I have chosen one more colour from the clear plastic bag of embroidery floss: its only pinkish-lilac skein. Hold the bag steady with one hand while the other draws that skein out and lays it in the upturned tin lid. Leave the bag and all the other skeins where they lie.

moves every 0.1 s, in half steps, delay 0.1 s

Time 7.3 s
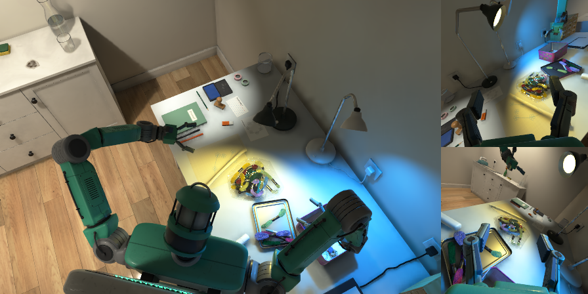C561 R577850373424525560557481580072e586757339 L468831446595530502500506400102e366764398

R498532581479478486483e459524572 L567560511492472523496
R499530582479476486500e459530572 L567560511492472523500
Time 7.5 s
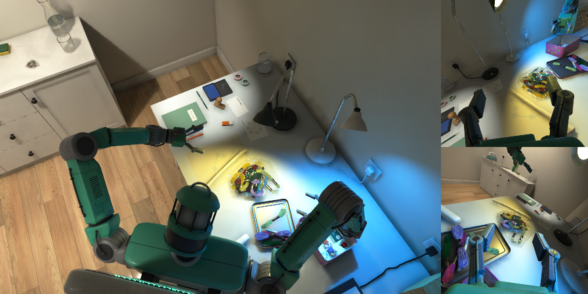C561 R577854381421533551549485586058e582760346 L475838447592538510509503401098e372765401

R498530581482478487483e460538569 L567558509492472523495
R498528572484480488500 L559552509493474520500e545538532
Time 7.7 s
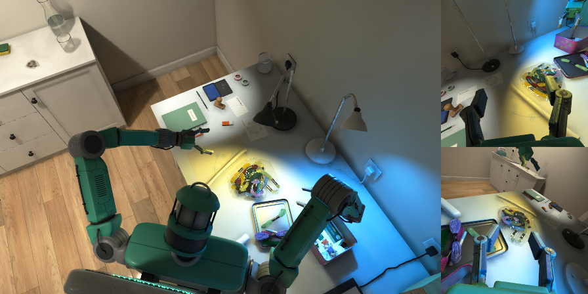C561 R577857391418540541540489591043e578763354 L483844449587546518519501402093e378768404

R498524563484482488500 L550546505493478517500e570512516
R498522560484484488488 L548542501493480517495
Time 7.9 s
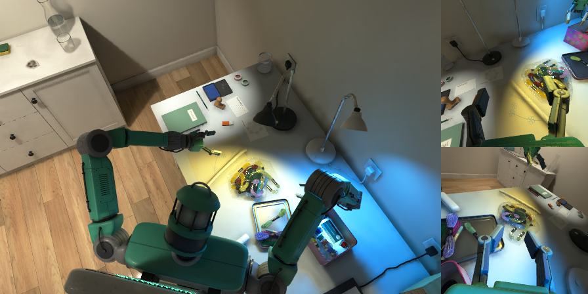C561 R577861398417546532533493594041e574768359 L489850449582552523527500404093e384769406

R496524564486482487500 L560544497495480521500
R495528566490478485491 L568544491495484523494
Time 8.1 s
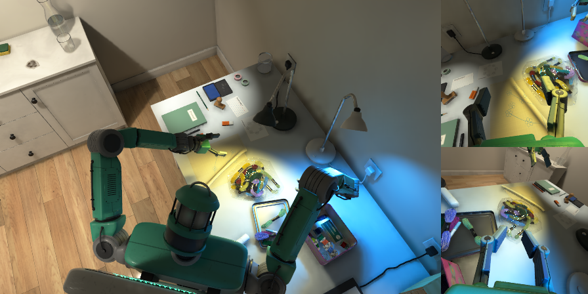C561 R576863405417551524526497597029e572772364 L495855449576559527534500406088e400765403

R489528567495474482500 L573540474493494524500
R483526561497474481493 L570534462492502527493
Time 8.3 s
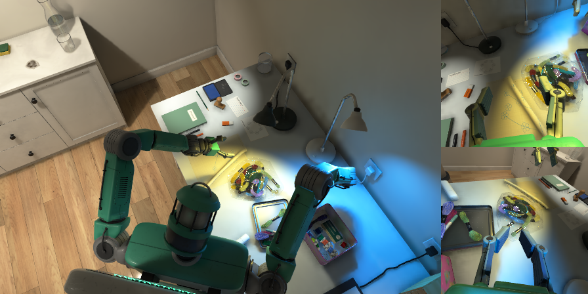C561 R576867412419557514516499599021e569777369 L504860447570566527536500407082e411766402

R480524559498474480500e467554540 L568528454492506527500
R480526559500474479494e468560538 L568526449492508527493e543556520
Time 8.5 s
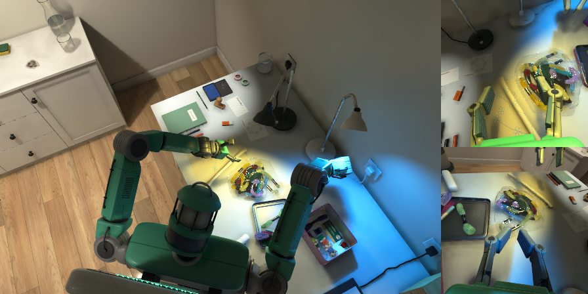C561 R575870417421561507508499600015e567780371 L509863444564573524535501406076e414768402

R481526558503472480500e475562534 L569526447491510525500e553558514
R482526555501474481492 L570526448491510525493
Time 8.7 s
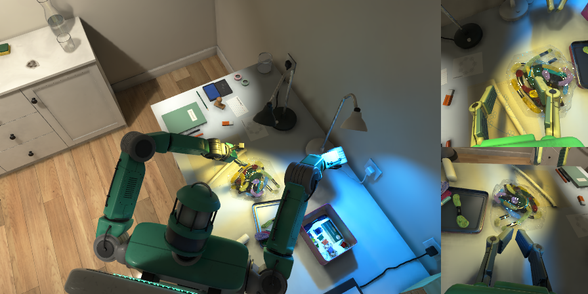C561 R572874426427568497495498600008e562788377 L519867437556581519531501405069e421775404

R484524554501476481500 L569524451493510524500
R486522546500478484500 L559522454494510522500
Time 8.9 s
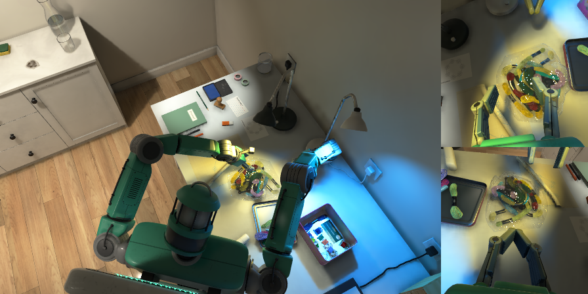C561 R571877432432573490485499599000e560795379 L527870432548587514527501404062e429781404

R490514533501484488500 L541514466495506516500
R492506518502490492500 L524508478497504511500
